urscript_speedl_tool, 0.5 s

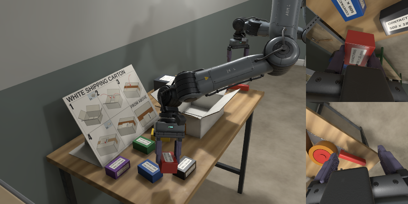R 481 497 1532, 0 100 0, 98 0 18, 94. L 20 551 686, -9 86 -50, 98 17 11, 52. Camera 659, -2 44 90, 100 5 0

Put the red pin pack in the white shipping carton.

speedl(in_tool([0.000, 0.000, 0.000, 0.00, 0.00, 0.00]), a=5) # right
rq_move(0) # right
speedl(in_tool([0.063, 0.010, -0.224, 0.40, -0.24, 0.36]), a=5) # left
rq_move(141) # left
